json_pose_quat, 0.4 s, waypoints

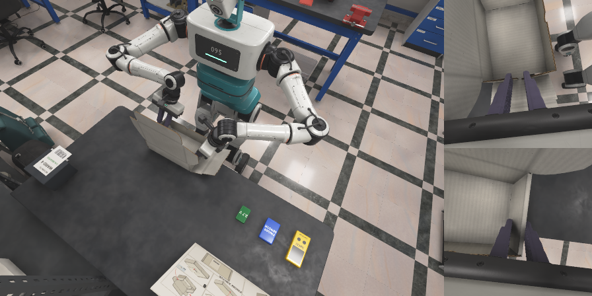R 416 -121 48, 33 -19 -92, -1 -98 20, 24. L 442 107 71, 1 -42 -91, -100 1 -2, 24. Base. Camera 809 375 847, -48 -22 -85, -50 86 6
{"right": {"position": [0.416, -0.121, 0.048], "rotation": [0.101, 0.981, 0.012, 0.166], "gripper": 0.024}, "left": {"position": [0.442, 0.107, 0.071], "rotation": [0.149, 0.685, -0.695, 0.159], "gripper": 0.024}, "base": [0.000, 0.000, 0.000]}

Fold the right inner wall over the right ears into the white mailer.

{"right": {"position": [0.416, -0.129, 0.036], "rotation": [0.204, 0.967, 0.023, 0.152], "gripper": 0.009}, "left": {"position": [0.441, 0.108, 0.060], "rotation": [0.149, 0.688, -0.695, 0.147], "gripper": 0.025}}
